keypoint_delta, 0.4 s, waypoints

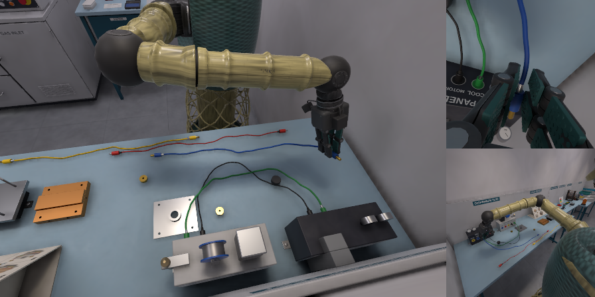R 343 508 362, 31 90 -32, 91 -19 36, 14. Base. Camera 692, 3 82 57, 100 -3 0

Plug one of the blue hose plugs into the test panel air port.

R570594382437517582413531565 B500500500
